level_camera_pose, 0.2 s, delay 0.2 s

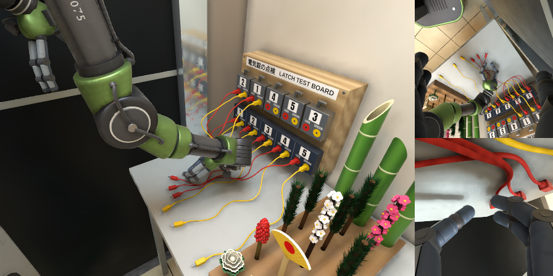R -62 561 611, -75 66 9, -24 -13 -96, 21, tips 0 -20 145, 12 17 146, -12 19 147. L -342 187 574, 21 97 9, 21 -13 97, 126, tips 0 75 145, 12 -74 147, -12 -74 147. Base. Camera 1370, 0 56 83, 100 0 0
R485640403425566509476487404021t500500500i500500500m500500500 L414547394521597509521487597126t500500500i500500500m500500500 B500500500

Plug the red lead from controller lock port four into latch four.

R475638397432567470512469406021t500500501i500501501 L414547393521597509521486597126
